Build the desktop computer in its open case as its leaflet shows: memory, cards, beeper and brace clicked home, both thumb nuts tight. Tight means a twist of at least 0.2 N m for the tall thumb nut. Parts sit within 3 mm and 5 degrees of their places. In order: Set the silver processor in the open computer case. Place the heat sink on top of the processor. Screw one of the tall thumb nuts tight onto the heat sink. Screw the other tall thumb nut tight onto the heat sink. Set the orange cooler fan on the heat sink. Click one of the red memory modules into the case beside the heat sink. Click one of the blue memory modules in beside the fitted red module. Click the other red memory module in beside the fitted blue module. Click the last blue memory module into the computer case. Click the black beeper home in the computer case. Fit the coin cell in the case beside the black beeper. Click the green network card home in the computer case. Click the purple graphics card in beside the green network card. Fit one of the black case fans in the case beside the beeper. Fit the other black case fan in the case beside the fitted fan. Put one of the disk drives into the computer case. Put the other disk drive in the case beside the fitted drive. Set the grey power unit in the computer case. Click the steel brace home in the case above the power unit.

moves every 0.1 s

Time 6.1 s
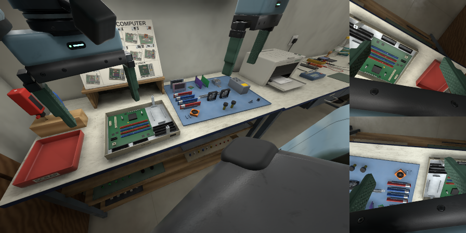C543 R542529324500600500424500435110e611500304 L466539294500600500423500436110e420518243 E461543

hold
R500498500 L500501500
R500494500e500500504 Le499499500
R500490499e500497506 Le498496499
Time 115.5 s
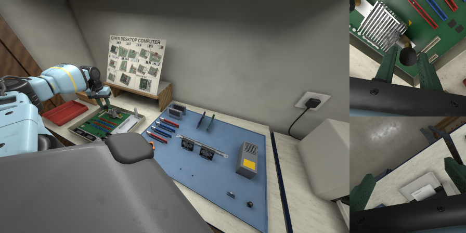C541 R600530192500600500433500574110e585504122 L391612395500600500400500490033e384546319 E549541

L500500500500449500500e499501499
L500500500500448500500
L500500500500449500500
L500500499500448500500
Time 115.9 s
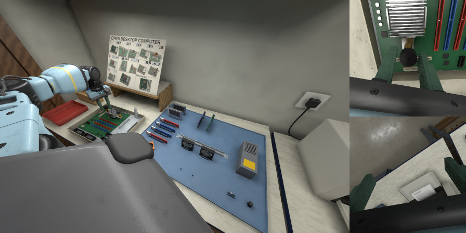C541 R600530192500600500433501574110e585504122 L391612395499600500444499417033e384546319 E549541

L500500500500449500500e499502500
L500500500500449500500
L500500500500460500500
L500500500500481500500
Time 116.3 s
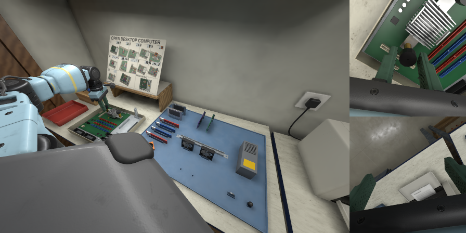C541 R600530192500600500433500574110e585504122 L391612395500600499506499400033e384546319 E549541

hold
hold
L500500500500500500467
hold
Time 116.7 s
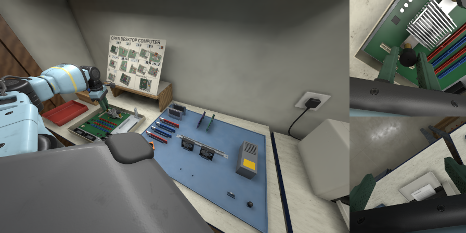C541 R600530192500600500433500574110e585504122 L391612395500600500507500400029e384546319 E549541

hold
hold
L500500501500504500500
L500500501500522500500
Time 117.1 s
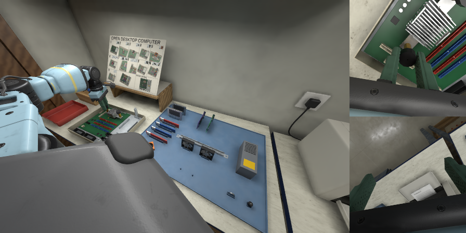C541 R600530192500600500433500574110e585504122 L391612395500600499500499400025e384546319 E549541

L500500501500541500500
L500500501500551500500e499502499
L500500501500552500500
L500500501500552500500
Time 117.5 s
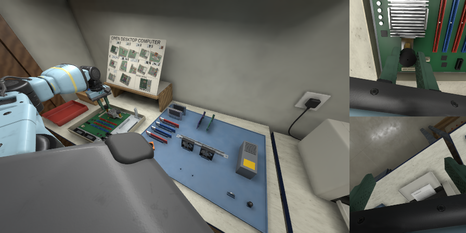C541 R600530192500600500433500574110e585504122 L391612395499600500433499426025e384547319 E549541

L500500501500553500500
L500500501500552500500e499502500
L500500501500552499500
L500500501500552499500
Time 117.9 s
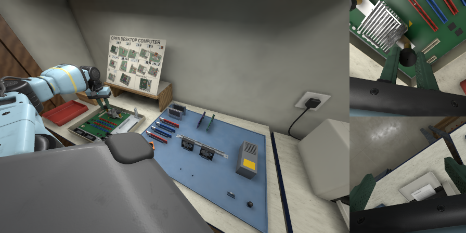C541 R600530192500600500433500574110e585504122 L391612395500600500400500496025e384547319 E549541

L500500501500552500500
L501500501501552500500
L501500501501553500500e499503500
L501500501500551500500
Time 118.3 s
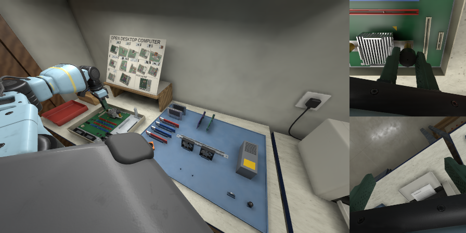C541 R600530192500600500433501574110e585504122 L391612394500600500427500568025e384546318 E549541

L501500501500551500500
L501500501500551500500
L501500501500552500500
L501500501500552500500e499502500
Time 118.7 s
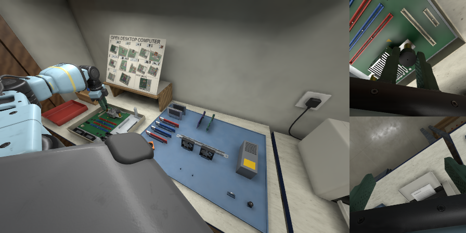C541 R600530192501600500433501574110e585504122 L391612395500600500496500600025e384546319 E549541

L501500501500551500500
L501500501500552499500
L501500501500552499500
L501500500500551500500e499502500
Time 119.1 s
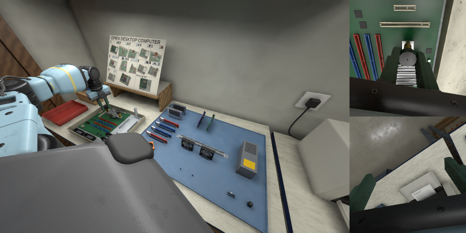C541 R600530192500600500433500574110e585504122 L391612395500600500568500574025e384546319 E549541

L501500500500551500500
L501499500500552500500
L501499500500548500500
L501499500500530500500
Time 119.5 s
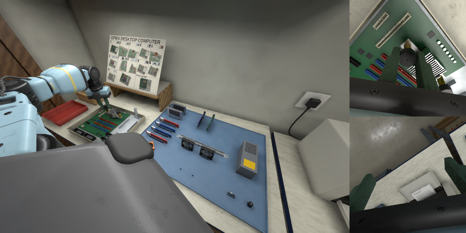C541 R600530192500600500433501574110e585504122 L391612395500600500599500516025e384547319 E549541

L501499500500511500500
hold
hold
L501499500500500500514
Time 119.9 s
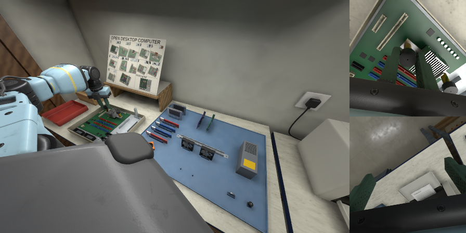C541 R600530192500600500433501574110e585504122 L391612395500600500600500507025e384546319 E549541

L501499500500500500508
hold
hold
L499501500500496500500
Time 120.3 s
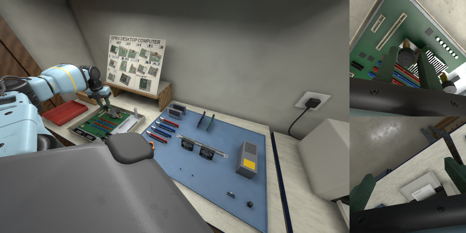C541 R600530192500600500433501574110e585504122 L391612395500600500600500507033e384546319 E549541

L499501500500478500500e499503500
L499500500500459500500
L500500500500450500500
L500500500500449500500
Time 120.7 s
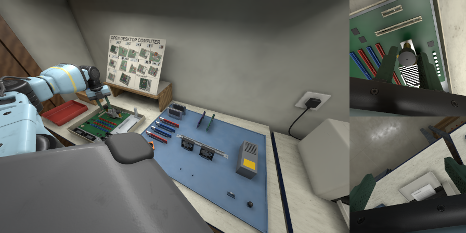C541 R600530192500600500433501574110e585504122 L391612395500600500583500555033e384547319 E549541

L500500500500449500500e499501500
L500500500500448500500
L500500500500448500500
L500500500500448500500
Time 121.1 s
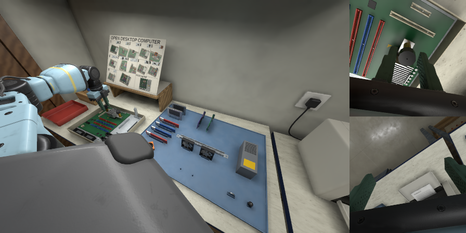C541 R600530192500600500433501574110e585504122 L391612395500600501509499600033e384546319 E549541

Re501500500 L500500500500449500500e500502500
L500500500500449500500
L500500500499448500500
L500500500499449500500
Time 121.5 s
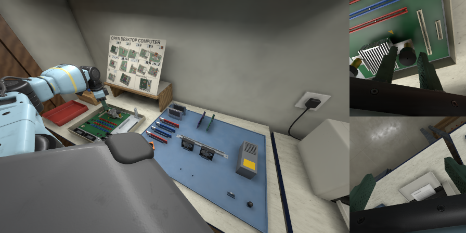C541 R600530192500600500433500574110e586504122 L391612395500600500437500578033e384547319 E549541

L500500500500449500500e499501500
L500500499500448500500
L500500500500448500500
L500500500500449500500
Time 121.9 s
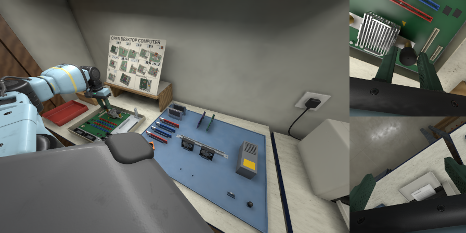C541 R600530192500600500433500574110e586504122 L391612395500600500400500510033e384547319 E549541

L500500500499449500500e500502502
L500500500499448500500
L500500500500448500500
L500500500500448501500
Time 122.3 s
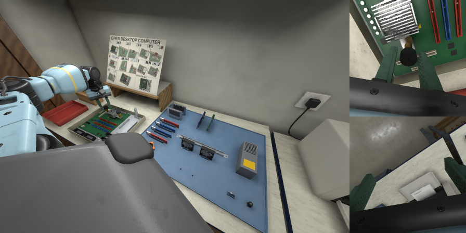C541 R600530192500600500433500574110e586504122 L391612395500600499423500437033e384547319 E549541

L500500500500449500500
L500500500500448500500e499501499
L499500500500449500500
L500500500500452500500
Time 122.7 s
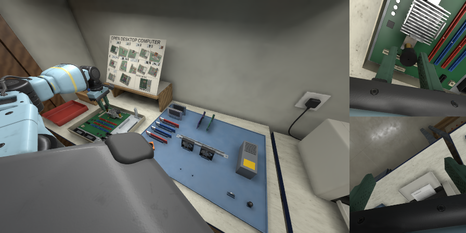C541 R600530192500600500433501574110e586504122 L391612395500600499490499401033e384546319 E549541

L500500500500470500500
hold
L500500500
hold
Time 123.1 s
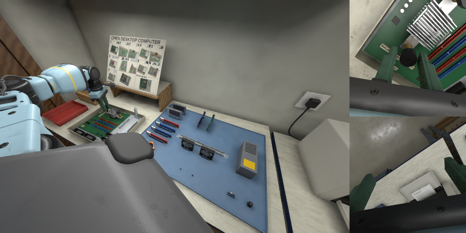C541 R600530192500600500433501574110e585504122 L391612395501600500507500400033e384546319 E549541

L500500500500500500467
hold
hold
hold
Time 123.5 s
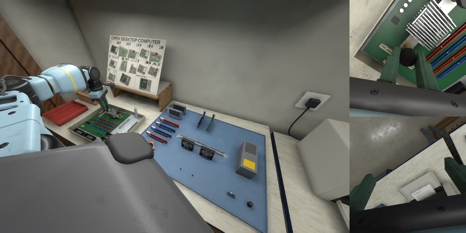C541 R600530192500600500433500574110e586504122 L391612395501600499507499400025e384546319 E549541

L500500500500512500500
L500500500500533500500e499503500
L500500501500547500500
L500500501500550500500
